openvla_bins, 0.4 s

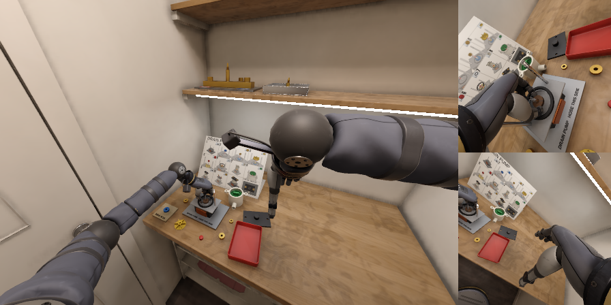R 114 104 378, 0 88 48, 38 -44 81, 96, tips 15 -12 123, 21 106 124, 4 106 125, -13 107 122, -28 104 102. L -117 234 762, 0 88 47, -92 19 -35, 13, tips 15 -27 125, 15 -67 125, 6 -44 67, -10 -40 60, -21 -40 54. Base. Camera 654, 0 -88 -48

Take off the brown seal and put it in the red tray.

128 128 128 128 128 128 255 128 128 128 128 128 128 128 128 128 128 128 128 128 128 128 128 117 122 128 128 128 0 128 128 128 128 128 128 128 128 127 128 127 128 128 128 127 128 128 128
